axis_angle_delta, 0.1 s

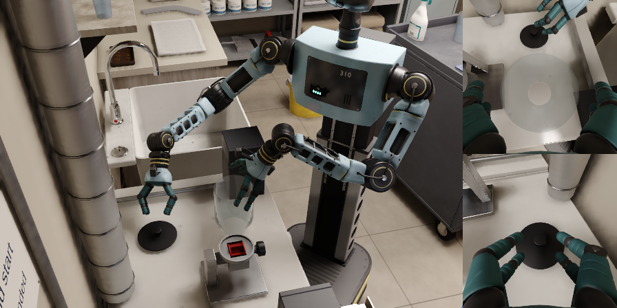R 630 -328 86, 63 39 -67, 52 -85 0, 49, tips 19 -33 131, 19 33 131, -19 33 131, -19 -33 131. L 478 -124 172, 36 -46 -81, -78 -62 0, 112, tips 18 84 120, 19 -85 119, -19 -84 120, -19 86 119. Base. Camera 1352 456 1131, -65 -44 -62, -56 83 -1

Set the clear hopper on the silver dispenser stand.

right position: 0.0 0.0 0.0; gripper: 4.9; thumb: 0.0 0.0 0.0; index: 0.0 0.0 0.0; middle: 0.0 0.0 0.0; ring: 0.0 -0.1 0.0
left position: 0.5 -0.4 -1.7; rotation: -0.42 -0.85 0.30 0.2; thumb: 0.0 -0.3 0.1; index: 0.0 0.4 0.2; middle: 0.0 0.3 0.1; ring: 0.0 -0.5 0.2
base: 0.0 0.0 0.0
